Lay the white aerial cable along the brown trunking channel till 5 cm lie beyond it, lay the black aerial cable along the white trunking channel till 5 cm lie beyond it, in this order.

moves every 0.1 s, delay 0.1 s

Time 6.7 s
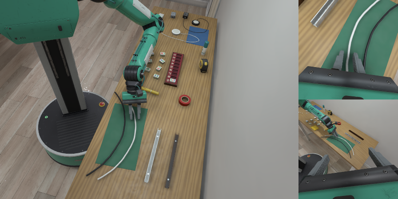C552 R397620318578553532552473419110e294645344 L492721390509583445401500485025e508672511

hold
hold
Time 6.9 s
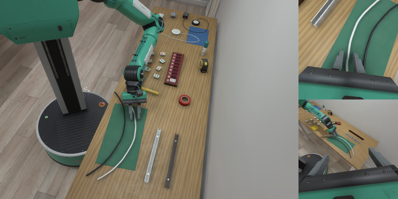C552 R397620318578553532552473419110e294645344 L492721390509583444401500485019e508672511

L501500501500500500484
hold
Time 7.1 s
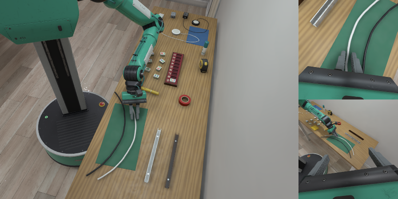C552 R397620318578553532552473419110e293645344 L492721390509583445401500485016e508672511

hold
hold
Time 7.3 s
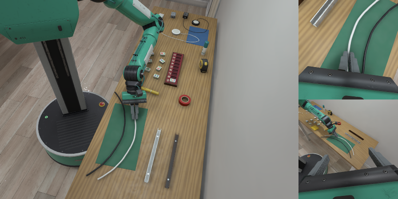C552 R397620318578553532552473419110e294645344 L492721390508583444401500485006e508672511

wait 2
L502491498
L505482492
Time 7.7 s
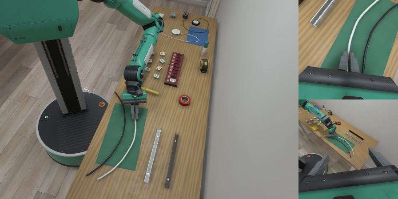C552 R397620318578553532552473419110e294645344 L492721390508583444401500485006e509672511

L512476478501501498500
L519475465503502495500
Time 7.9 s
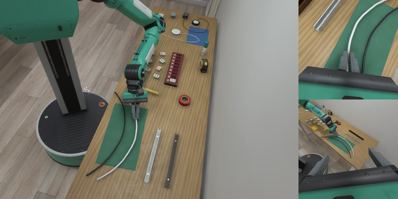C552 R397620318578553532552473419110e294645344 L493716387509583445401500485006e510671509

L524479456504503493500e521497446
L525484453504504492500e519495444
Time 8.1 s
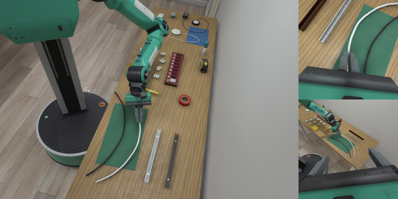C552 R397620318578553532552473419110e294645344 L498711379511584447401505487006e514671501

L526489453505505492500e518491444
L526492453505505491500e516486443
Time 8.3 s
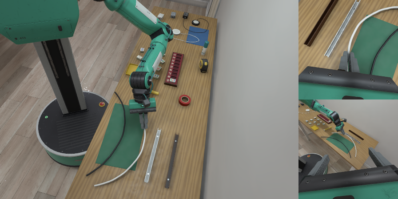C552 R397620318578553532552473419110e294645344 L503709371514585449401510489006e519670489

L527494453505505490500e513484444
L526496453505505490500e510482445
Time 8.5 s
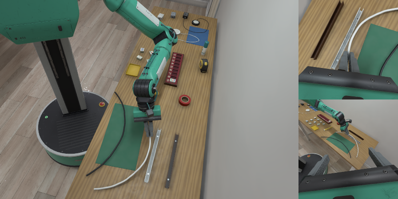C552 R397620318578553532552473419110e293645344 L511707358519586453402519495006e523667477

L526499453506505490500e508480445
L526501452506505490500e504479445
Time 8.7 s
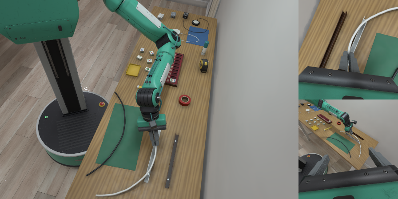C552 R397620318578553532552473419110e293645344 L517707348524587457403526499006e526663466

L526504453505505490500e500477446
L524507457505504491500e497476448
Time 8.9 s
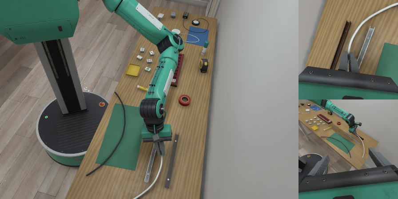C552 R397620318578553532552473419110e293645344 L523708338528587460406533504006e528659454

L518509469503503493500e497480461
L510509482501502495500e497488475
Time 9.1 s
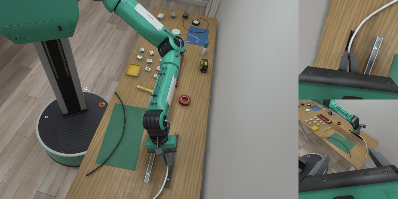C552 R397620318578553532552473419110e293645344 L529710329533587463408538508006e528653443

L503506494e497495488
hold
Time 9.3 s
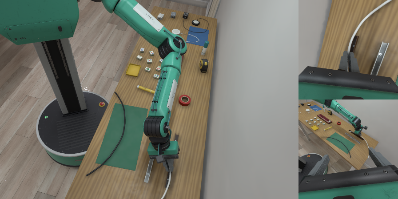C552 R397620318578553532552473419110e293645344 L530711326535586463409541510006e528650438

hold
L499500501
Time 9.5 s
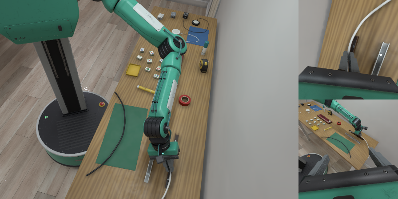C552 R397620318578553532552473419110e293645344 L530712326535586463409541510006e528649437

hold
hold
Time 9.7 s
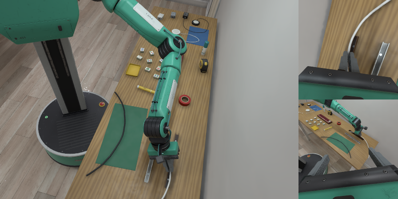C552 R397620318578553532552473419110e293645344 L530712326535586463409541510006e527650437

L499501500500501500500
L498503499500502500500
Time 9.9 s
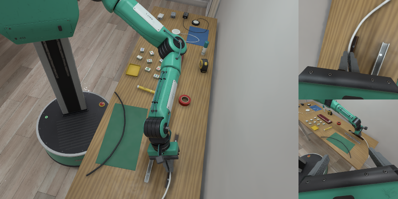C552 R397620318578553532552473419110e293645344 L530712326535586463409541510006e527650437

L498507500500502500500
L499509501500502500500e499498495
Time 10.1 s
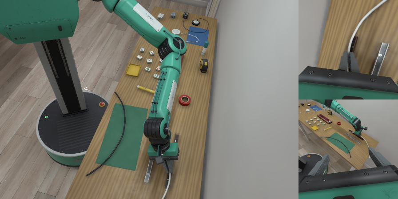C552 R397620318578553532552473419110e293645344 L530713325534586462409541511006e527650437

L501508506e504493498
L504503513e508492506
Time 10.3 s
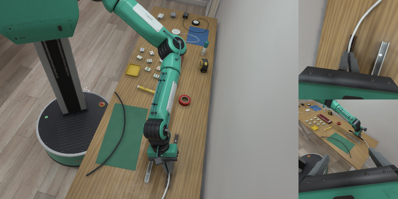C552 R397620318578553532552473419110e293645344 L530715325534586462410541513006e527650437

L508501524497504503500e517486522
L511498532495507506500e522482536
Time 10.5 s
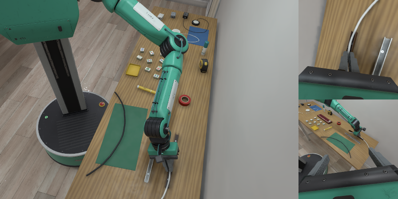C552 R397620318578553532552473419110e293645344 L531717328533586461410541513006e529648438

L513497538494508507500e522484544
L512498539494508507500e519484544
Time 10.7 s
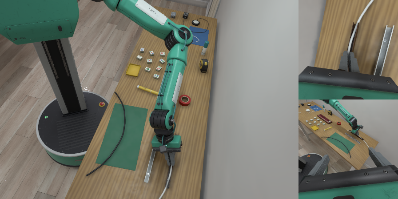C552 R397620318578553532552473419110e293645344 L533716336527586456409537517006e534644446

L511499540495507506500e517478541
L511497539495507505500e516470535
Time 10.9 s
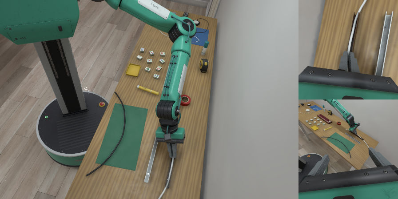C552 R397620318578553532552473419110e293646344 L535716344520584450408534520006e538640457

L511498540496506504500e513470532
L510498541497504504500e510472530
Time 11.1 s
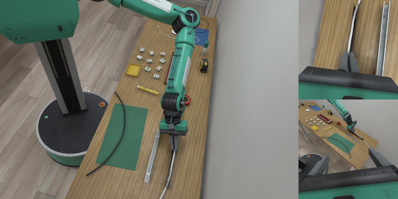C552 R397620318578553532552473419110e293645344 L537716353515583446408532524006e541634465

L510498541498503503500e507476529
L510498540e505478528
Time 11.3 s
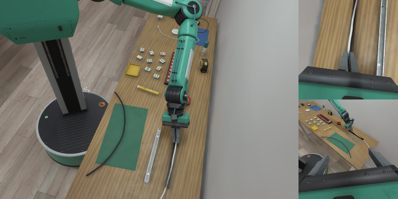C552 R397620318578553532552473419110e293645344 L539716361512582445408530525006e543628472

L508499535499501502500e503482522
L506501529499501502500e502484516
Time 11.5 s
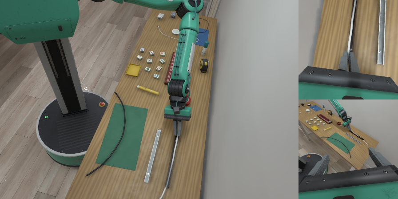C552 R397620318578553532552473419110e293645344 L541716370510582444408529526006e544623479

L505505522499501502500e501489510
L504506516499501502500e501492504
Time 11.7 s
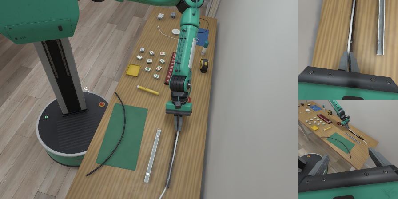C552 R397620318578553532552473419110e293645344 L543717375509582443408528526006e544619483

L502506510499500502500
L501504506
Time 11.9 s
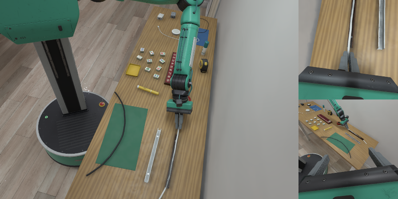C552 R397620318578553532552473419110e293645344 L543718378507581442407527527006e544617484

hold
hold
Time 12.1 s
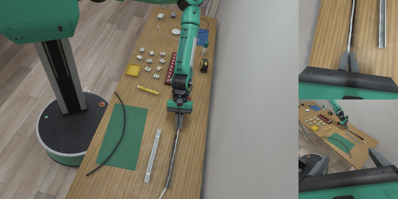C552 R397620318578553532552473419110e293645344 L544719379507581442407526526006e544617485

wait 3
L498499500
hold
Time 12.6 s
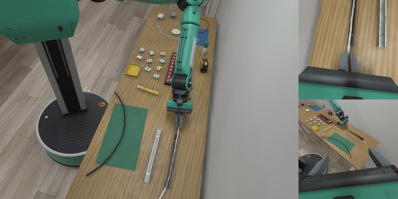C552 R397620318578553532552473419110e293645344 L544719379507581442407526526006e544617485

L498499501
hold
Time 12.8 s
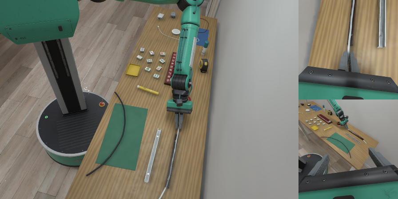C552 R397620318578553532552473419110e293645344 L543719379507581442407526526006e544617485

hold
L499501502
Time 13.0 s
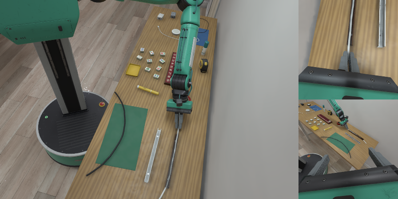C552 R397620318578553532552473419110e293645344 L543719379507581442407526526006e544617485

L500502503
hold
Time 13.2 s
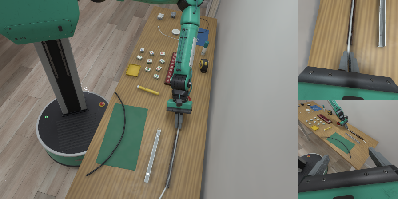C552 R397620318578553532552473419110e293645344 L543720379507581442407526526006e544617485

L499500502500501500514
L497498501
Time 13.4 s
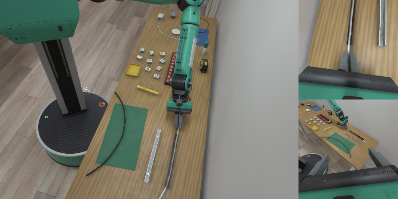C552 R397620318578553532552473419110e293645344 L543720380506581442407526526006e544618485

L497495501500500500534
L496495501
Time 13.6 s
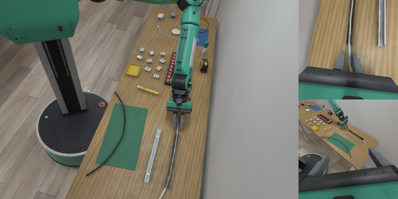C552 R397620318578553532552473419110e293645344 L543720380506581442407526527030e544617485

L496496502
hold
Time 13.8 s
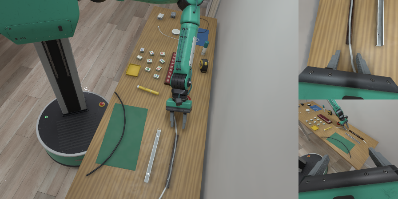C552 R397620318578553532552473419110e293645344 L542719380506581442407526527044e544617485

hold
hold
L495491503500499501500
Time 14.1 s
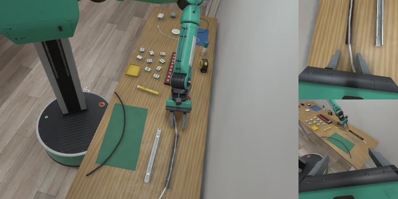C552 R397620318578553532552473419110e293645344 L542719380506581442407526527044e544617486

L489484507500497502500
L476480513500494503500
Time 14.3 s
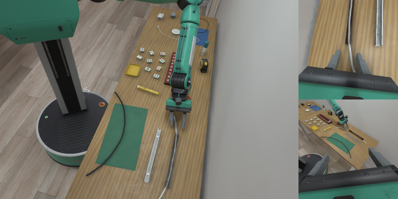C552 R397620318578553532552473419110e293645344 L542718380506581442407525526044e544616487

L463481517500492505497
L456483518500492505500
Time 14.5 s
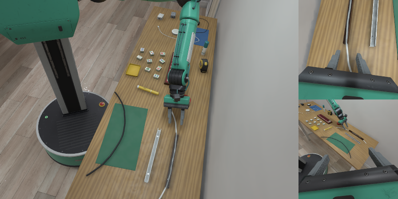C552 R397620318578553532552473419110e293645344 L539715382506581442406524524044e544615490

L452488517500493505496
L451492517500493505500
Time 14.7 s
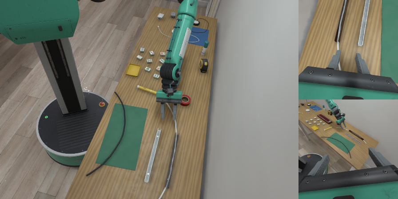C552 R397620318578553532552473419110e293645344 L531711385507582442404521518041e543614493

L451494516500493504497
L451497517500494504500
